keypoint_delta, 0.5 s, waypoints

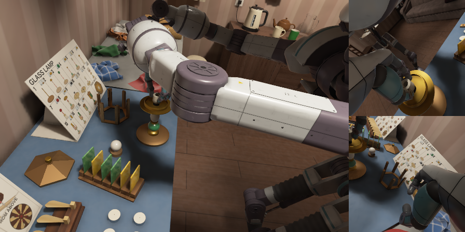R -97 514 1086, 4 100 -4, -75 0 -66, 16, tips 24 33 134, 25 83 136, 9 54 93. L 1 513 778, 0 100 1, -85 0 52, 22, tips 22 -36 153, 34 -78 154, 9 -79 154. Base. Camera 1481, 8 61 79, 99 -14 0

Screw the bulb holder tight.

R500500500504500503497500497t500500500i500500500m500500500 L502500502491500490509500510t500502499i500499500m501498500 B500500500
